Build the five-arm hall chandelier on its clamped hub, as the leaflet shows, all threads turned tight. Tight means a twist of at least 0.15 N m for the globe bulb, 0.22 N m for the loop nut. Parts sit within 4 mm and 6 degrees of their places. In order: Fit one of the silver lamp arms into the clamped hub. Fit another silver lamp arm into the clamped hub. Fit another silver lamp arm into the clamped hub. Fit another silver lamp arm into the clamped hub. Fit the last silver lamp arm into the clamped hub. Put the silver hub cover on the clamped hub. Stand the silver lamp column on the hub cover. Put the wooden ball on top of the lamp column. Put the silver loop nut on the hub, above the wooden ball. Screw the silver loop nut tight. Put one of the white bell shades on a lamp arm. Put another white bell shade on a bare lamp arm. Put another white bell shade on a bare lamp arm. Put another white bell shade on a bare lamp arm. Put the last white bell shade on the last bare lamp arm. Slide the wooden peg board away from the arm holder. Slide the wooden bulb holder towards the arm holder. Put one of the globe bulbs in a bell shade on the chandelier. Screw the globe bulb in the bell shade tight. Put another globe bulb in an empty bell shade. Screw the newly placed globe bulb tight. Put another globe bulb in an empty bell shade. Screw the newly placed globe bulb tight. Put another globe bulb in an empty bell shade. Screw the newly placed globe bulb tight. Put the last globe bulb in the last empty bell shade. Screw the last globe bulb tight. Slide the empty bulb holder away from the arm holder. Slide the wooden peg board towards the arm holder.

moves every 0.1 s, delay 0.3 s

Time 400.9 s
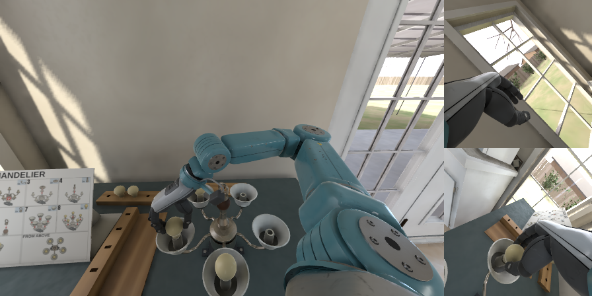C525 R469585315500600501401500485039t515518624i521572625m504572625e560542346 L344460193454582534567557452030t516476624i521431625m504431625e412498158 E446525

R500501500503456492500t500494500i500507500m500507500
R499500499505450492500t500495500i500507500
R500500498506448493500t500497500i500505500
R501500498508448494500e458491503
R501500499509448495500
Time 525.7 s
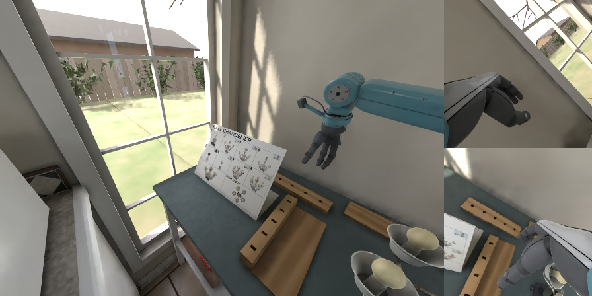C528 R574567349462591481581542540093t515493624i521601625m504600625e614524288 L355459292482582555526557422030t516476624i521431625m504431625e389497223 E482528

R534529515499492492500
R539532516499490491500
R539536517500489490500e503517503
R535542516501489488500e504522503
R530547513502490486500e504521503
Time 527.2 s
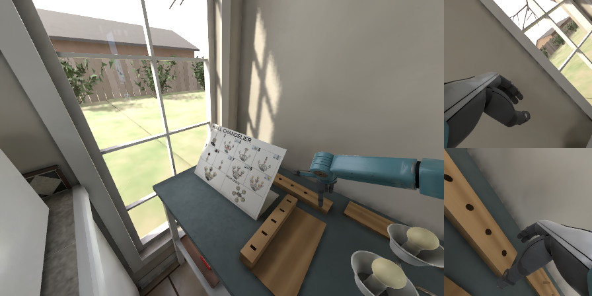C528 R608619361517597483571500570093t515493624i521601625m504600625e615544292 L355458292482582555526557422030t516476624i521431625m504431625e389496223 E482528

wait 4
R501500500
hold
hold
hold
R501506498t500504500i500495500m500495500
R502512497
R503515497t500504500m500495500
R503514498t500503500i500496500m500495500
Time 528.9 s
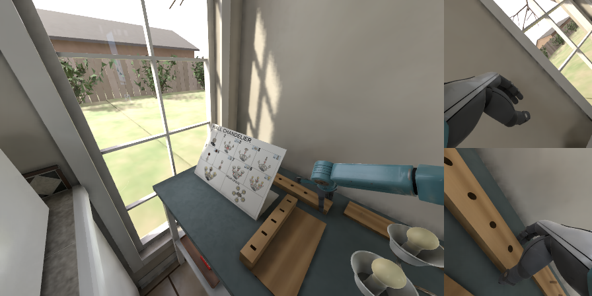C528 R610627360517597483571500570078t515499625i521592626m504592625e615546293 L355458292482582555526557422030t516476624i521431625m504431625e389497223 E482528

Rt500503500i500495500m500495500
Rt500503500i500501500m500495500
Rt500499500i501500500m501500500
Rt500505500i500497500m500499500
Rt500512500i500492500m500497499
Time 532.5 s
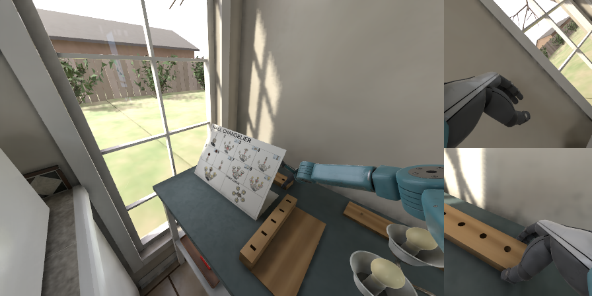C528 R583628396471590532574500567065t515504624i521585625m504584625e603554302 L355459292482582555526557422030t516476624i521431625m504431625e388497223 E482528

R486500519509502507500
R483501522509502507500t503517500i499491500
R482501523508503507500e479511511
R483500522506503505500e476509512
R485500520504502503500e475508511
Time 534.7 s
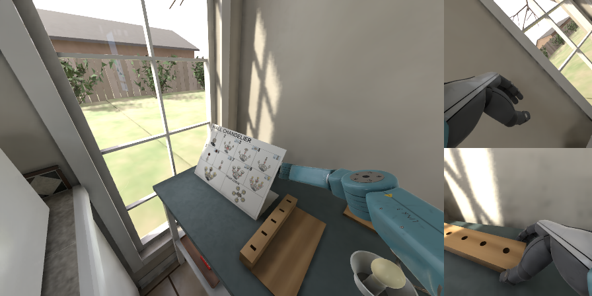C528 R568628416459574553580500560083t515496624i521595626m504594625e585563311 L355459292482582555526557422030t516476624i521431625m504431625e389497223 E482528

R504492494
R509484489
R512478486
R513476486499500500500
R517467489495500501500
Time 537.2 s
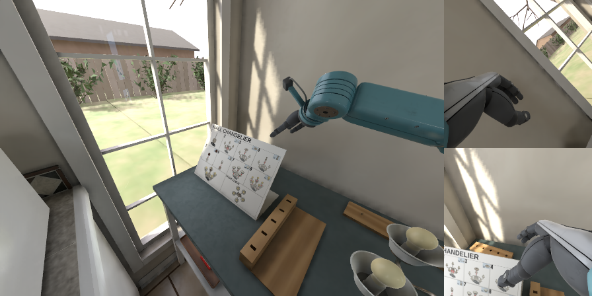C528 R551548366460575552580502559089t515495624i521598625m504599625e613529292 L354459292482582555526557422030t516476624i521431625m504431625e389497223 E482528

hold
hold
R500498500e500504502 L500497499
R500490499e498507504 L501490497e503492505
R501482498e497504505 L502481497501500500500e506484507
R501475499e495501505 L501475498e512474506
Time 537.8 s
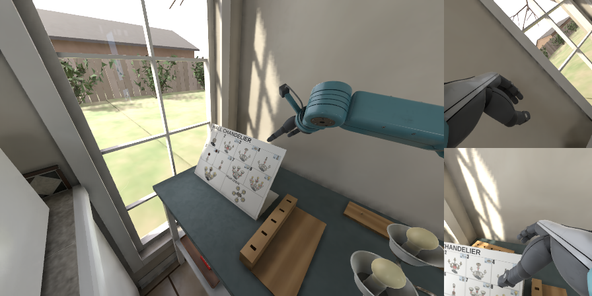C528 R550550366459575553580502560089t515495624i521598625m504599625e613530292 L355459292482582555526557422030t516476624i521431625m504431625e389496223 E482528

R500472500e493499505 L500472499e519465503
R500475500e493497504 L500475501e517467501
R500480500e494495502 L500479502e510474500
R500480501e492497503 L498481502e509474499
R499483501e490501504 L498483502e506478501
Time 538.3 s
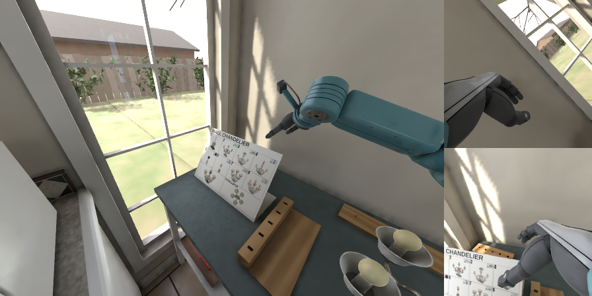C528 R549548369459575552580502560089t515495624i521598625m504599625e608541300 L354456295483581555526558423030t516476624i521431625m504431625e394493230 E482528

R499490502e490506503 L499490503e496491505
R500498502e492510503 L499498503499500500500e495500506
Re495508502
L501500501
hold
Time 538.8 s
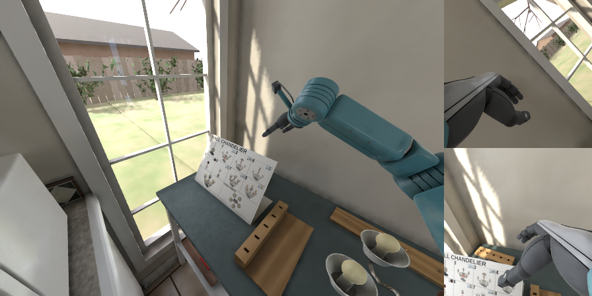C528 R548550374459575552580502560089t515495624i521598625m504599625e603552305 L352459300483582555526558422030t516476624i521431625m504431625e394495235 E482528

hold
B500500499
B500500491
B501499474
B502498457
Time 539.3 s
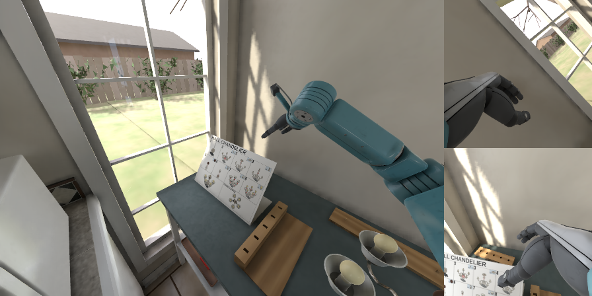C528 R548551374459575553580502560089t515495624i521598625m504599625e603553305 L352459300483582554526557422030t516476624i521431625m504431625e395494235 E482528

B502498446
B502498443
B502498448
B502499462
B501499481
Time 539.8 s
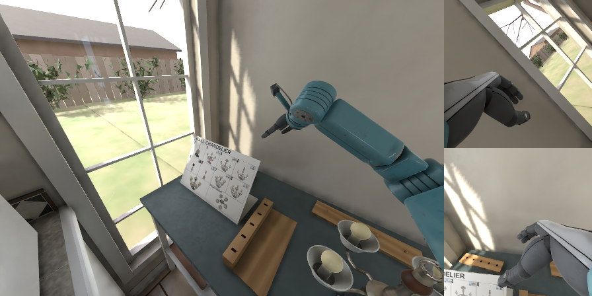C528 R548551374459575553580502560089t515495624i521598625m504599625e603553304 L352459300483582554526557422030t516476624i521431625m504431625e395494234 E482528

hold
hold
hold
hold
hold
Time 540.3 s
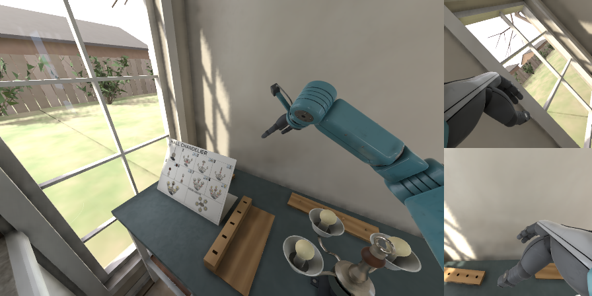C528 R548551374459575553580502560089t515495624i521598625m504599625e603553305 L352459300483582554526557422030t516476624i521431625m504431625e395494235 E482528

hold
hold
Re502493499
Re507485496
Re509480494
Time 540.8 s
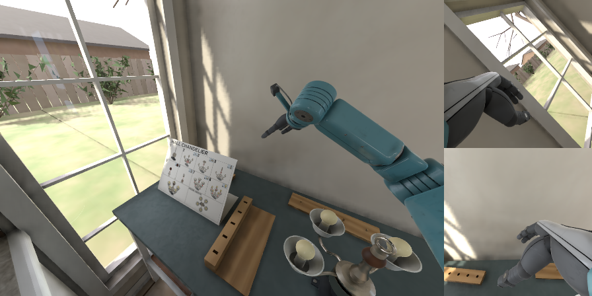C528 R548551374459575553580502560089t515495624i521598625m504599625e603553305 L352459300483582555526557422030t516476624i521431625m504431625e395494235 E482528

Re509479493
Re508479493
Re506481494
R500500500e504482495
Re504482495
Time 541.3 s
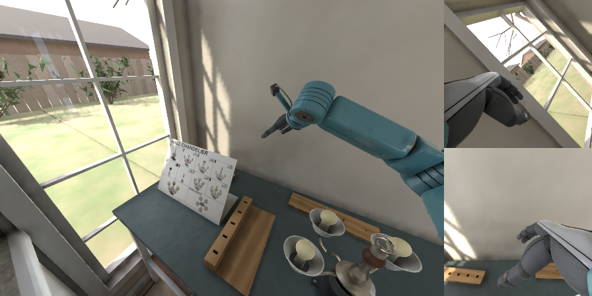C528 R548551374459575553580502560089t515495624i521598625m504599625e606543302 L352459300483582554526557422030t516476624i521431625m504431625e395494235 E482528

Re504483495
Re502482493
Re501481494
Re501482494
Re500481494
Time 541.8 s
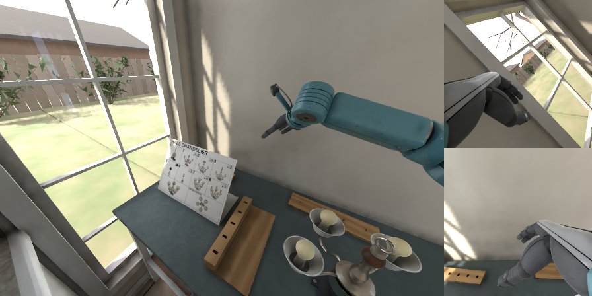C528 R548551374459575553580502560089t515495624i521598625m504599625e608534299 L352459300483582555526557422030t516476624i521431625m504431625e395494235 E482528

Re500483494
hold
hold
hold
R513506500496499498500t500505500i500496500m500495500
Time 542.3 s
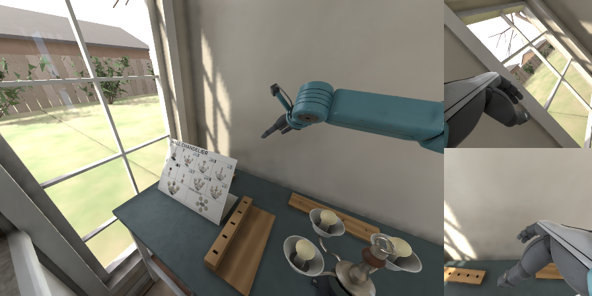C528 R548551374459574553580502559089t515495624i521598625m504599625e609525296 L352459300483582555526557422030t516476624i521431625m504431625e395494234 E482528

R526511499493498497500t500511500i500490500m500489500
R540516499489497495500t500512500i500488500m500487500
R549519499487497494500t500512500i500489500m500488500e518512483
R555521500485497493500t500512500i500488500m500488500e517512483
R557522499484497493500t500511500i500488500m500488500e514511485
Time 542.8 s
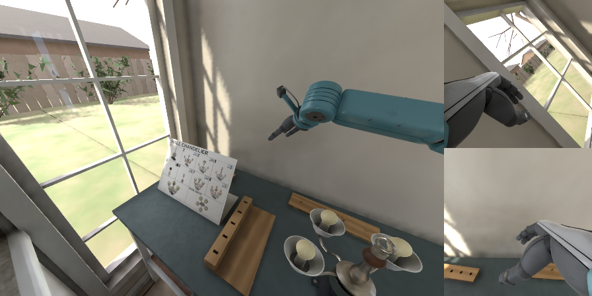C528 R557555373461581544579504561071t515504624i521589625m504590625e613529292 L352459300483582555526557422030t516476624i521431625m504431625e395494234 E482528

R559524499484496492500t500510500i500488500m500489500
R559524499484496492500t500509500i500495500m500495500
R558526500484496492500t500502500i500496500m500496500
R556527500484496492500t500503500
R552534500483496491500t500501500i500497500m500499500
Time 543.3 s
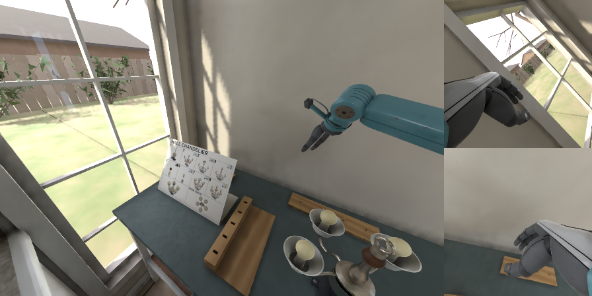C528 R591569371471595514575513564038t515520625i521573626m504573625e620535285 L352459300483582554526557422030t516476624i521431625m504431625e395494235 E482528

R546540500483496491500t500507499i500494499m500498500
R538548499488497493500t500502500i500499500m500499500
R530555499494498496500i500501500e501509502
R520560499e501510501
R511562500t500499500i500502500m500501500e498513504
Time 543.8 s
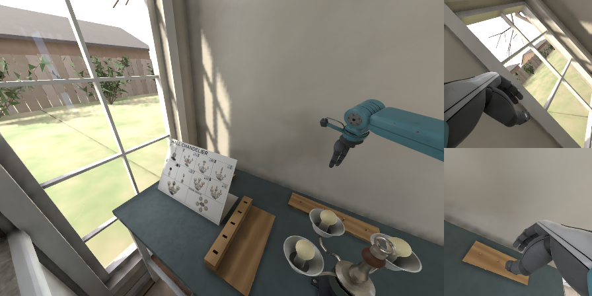C528 R616590370484598486573521564031t515524624i521569625m504571625e619538288 L352459300483582554526557422030t516476624i521431625m504431625e395494235 E482528

R504563500e496516506
R501562500
R500557499
R500549499
R499537500
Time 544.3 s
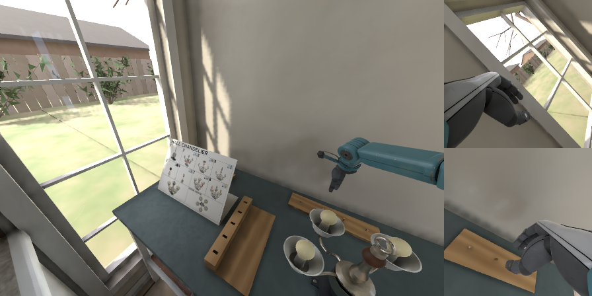C528 R620623370485598485573521565034t515523624i521571625m504572625e617545291 L352459300483582554526557422030t516476624i521431625m504431625e395494235 E482528

R500526500
R500514500
hold
hold
hold
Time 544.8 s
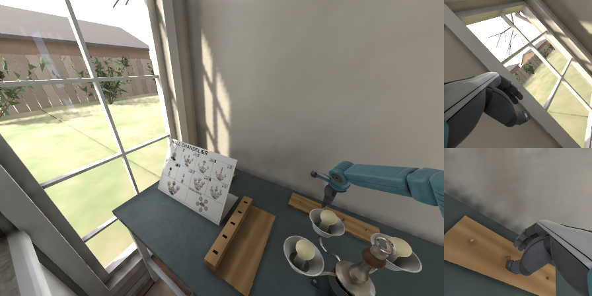C528 R620638369484598486573521565034t515523624i521571625m504572625e613551296 L352459300483582554526557422030t516476624i521431625m504431625e395494235 E482528

hold
R500505498t500505500i500495500m500495500
R500510497
R499512497t500505500i500495500
R500511499t500504500i500495500m500495500
R500511500t500504500i500495500m500495500
R500510500t500504500i500495500
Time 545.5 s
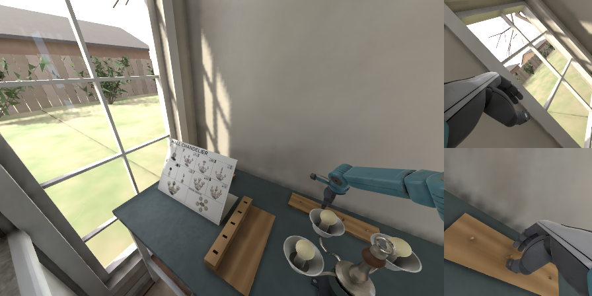C528 R620641369485598486573521565026t515526624i521567625m504568625e612552296 L352459300483582555526557422030t516476624i521431625m504431625e395494235 E482528

R500507500t500504500i500495500m500495500
R500502500t500504500i500495500m500495500
Rt500504500i500495500m500495500
Rt500504500i500496500m500495500
Rt500504500i500497500
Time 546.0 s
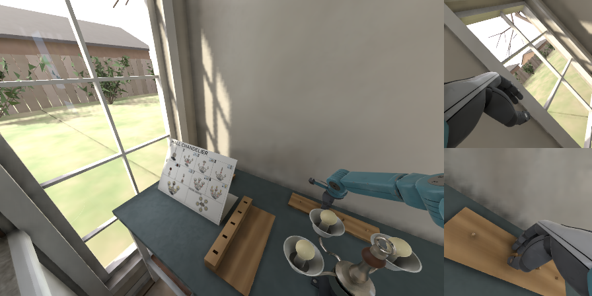C528 R620646369484598486573521565014t515532624i521560626m504561625e611554297 L352459300483582554526557422030t516476624i521431625m504431625e395494235 E482528

Rt500502499i500498499m500499499
Rt500506498i500495498m500498499
Rt501511496i500493497m500497498
Rt501512496i500493498
Rt500506498i500497499m500499500
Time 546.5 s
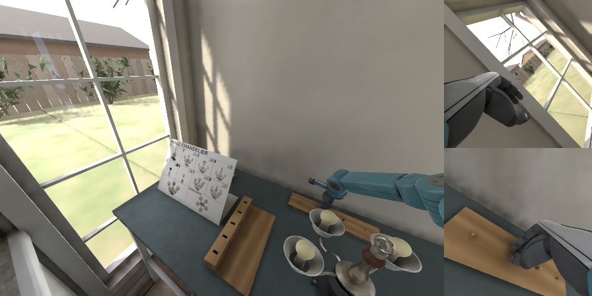C528 R620645369485598486573521565004t516536624i521555625m504556625e611554297 L352459300483582555526557422030t516476624i521431625m504431625e395494235 E482528

hold
Rt500503499
hold
hold
R493500504
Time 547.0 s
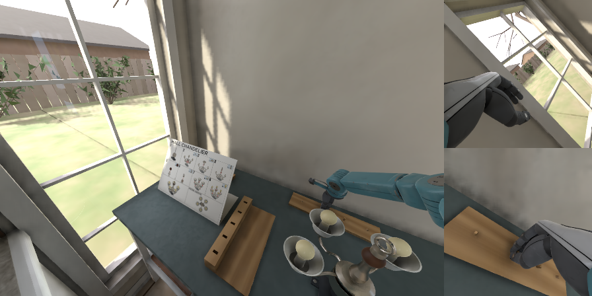C528 R620645369485598486573521565000t515541623i521551624m504555625e611554297 L352459300483582555526557422030t516476624i521431625m504431625e395494235 E482528

R485500508
R477500512t501504499i499497499m501498499
R472501514
R469501516
R468500517
R467500517
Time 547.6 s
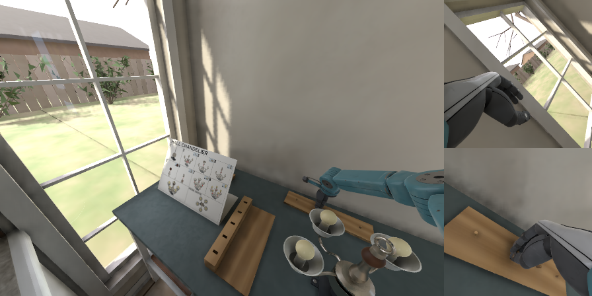C528 R610645374485598486573521565000t515541623i521551624m504555625e607555301 L352459300483582554526557422030t516476624i521431625m504431625e395494235 E482528

R467500517
R467500517
R468500517
R470500516
R473500514
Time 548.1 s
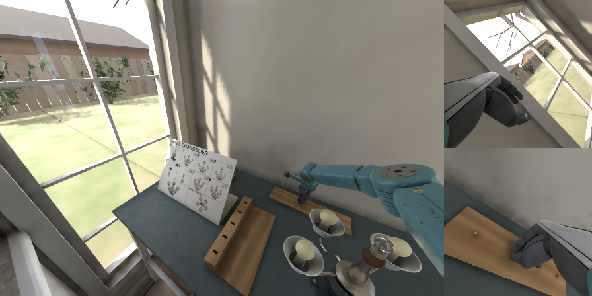C528 R593645383485598486573521565000t515541623i521551624m504555625e595558309 L352459300483582554526557422030t516476624i521431625m504431625e395494235 E482528

R478500511
R484500508
R492500504
R497500502
hold
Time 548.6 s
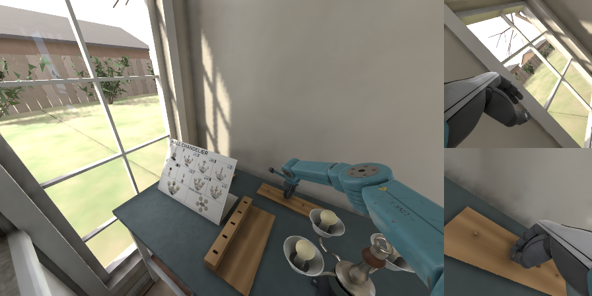C528 R582645388485598486573521565000t515541623i521551624m504555625e583561314 L352459300483582554526557422030t516476624i521431625m504431625e395494235 E482528

R500500500
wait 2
R500500500500501500500
Rt500499500i500502500m500502500
Rt500490501i500511501m500509500
Rt500484501i500517501m500512500
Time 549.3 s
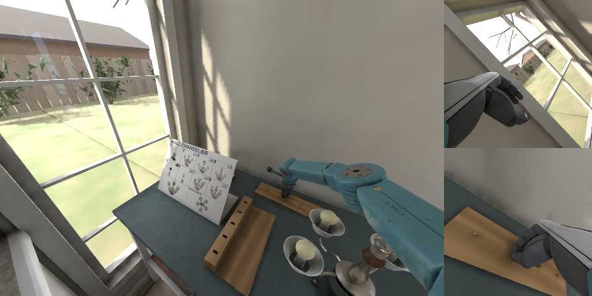C528 R581645389484598486574521564000t515541623i521551624m504555625e582561314 L352459300483582555526557422030t516476624i521431625m504431625e395494235 E482528

Rt500485501i500517501m500511500
Rm500508501
Ri500504501m500504501
hold
hold
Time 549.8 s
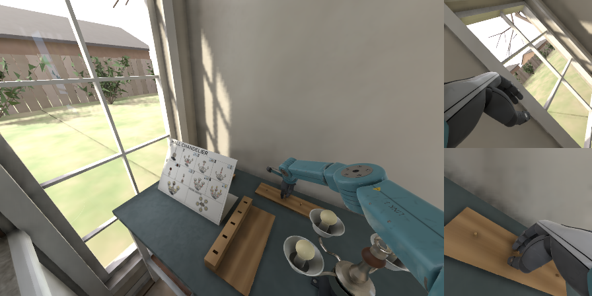C528 R581645389484598486574521564026t515527624i521568625m504567625e582561314 L352459300483582555526557422030t516476624i521431625m504431625e395494235 E482528

R501491500t500497500i500502500m500502500
R501480500t500492501i500507500m500508500
R500473500t500487501i500513500m500513500e511479499
R499471500t500487500i500513500m500513500
R500463500
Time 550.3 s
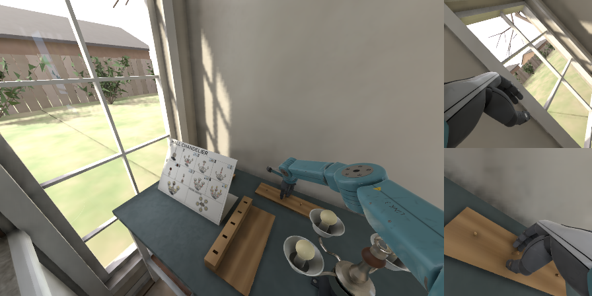C528 R581643389484598486574521564032t515523624i521571626m504571626e584559314 L352459300483582554526557422030t516476624i521431625m504431625e395494235 E482528

R500455500
R500447499
R498444498e512471493
R493443496e509472494
R488445493e507473493
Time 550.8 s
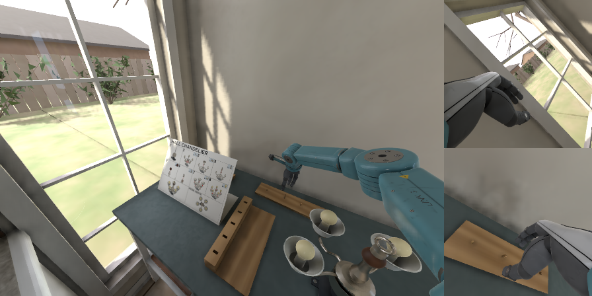C528 R581620389484598486574521564060t515509624i521585626m504585625e591546312 L352459300483582555526557422030t516476624i521431625m504431625e395494235 E482528

R483447489e506475493
R479450485e503477494
R476456484e501480495
R477463485e499483496
R481472488499499500500e498487497
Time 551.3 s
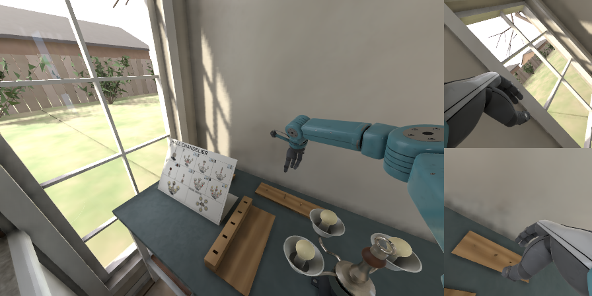C528 R574591384484598486574521564061t515509624i521585626m504585625e595532308 L352459300483582555526557422030t516476624i521431625m504431625e395494234 E482528

R486480491
R492490495
R497497499
hold
hold
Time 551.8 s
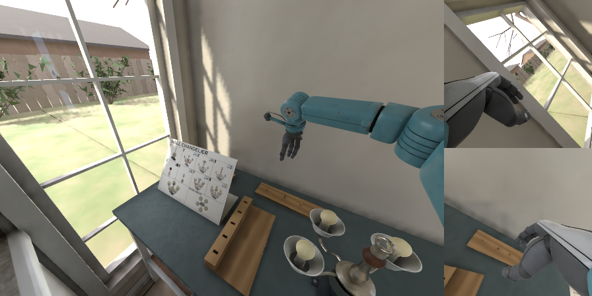C528 R565578378485598486573521565061t515509624i521585626m504585625e595526307 L352459300483582555526557422030t516476624i521431625m504431625e395494235 E482528

R500500500
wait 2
E492502
E470510
E438522
E405533
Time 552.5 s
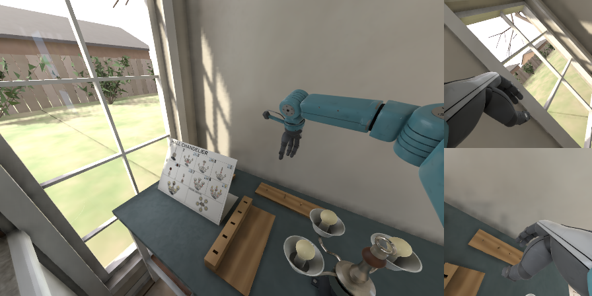C528 R565578379485598486573521565061t515509624i521585626m504585625e594526307 L352459300483582554526557422030t516476624i521431625m504431625e395494234 E482528

E380542
E367546
E369546
E386540
E416530
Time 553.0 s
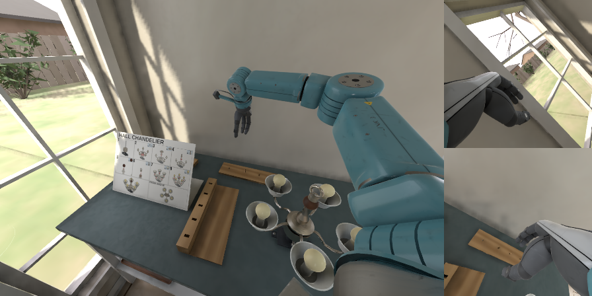C538 R484574393493598480533521592061t515509624i521585626m504585625e544522344 L335455220459582539560557444030t516476624i521431625m504431625e405490184 E453539

hold
hold
hold
hold
hold
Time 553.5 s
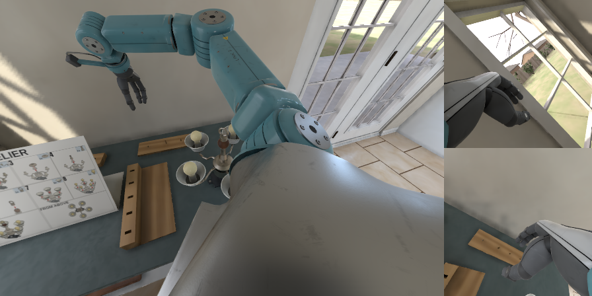C547 R417571373502598479492521597061t515509624i521585626m504585625e492519354 L353452155446582519578557474030t516476624i521431625m504431625e431487150 E428547

hold
hold
hold
hold
hold
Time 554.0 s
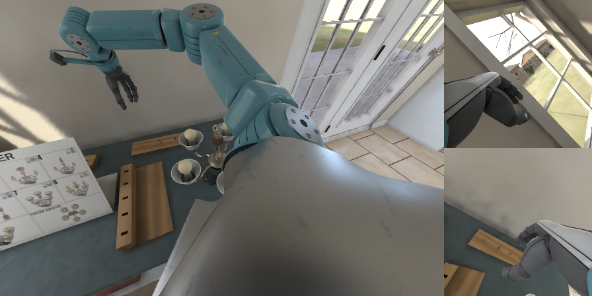C547 R415570372503598479491521597061t515509624i521585626m504585625e490519354 L354452153446582518578557475030t516476624i521431625m504431625e432487150 E428547

hold
hold
hold
hold
hold
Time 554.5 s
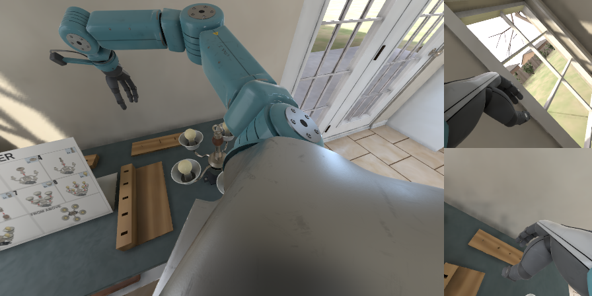C547 R415570372503598479491521597061t515509624i521585626m504585625e490519354 L354452153446582518578557475030t516476624i521431625m504431625e432487150 E428547

done
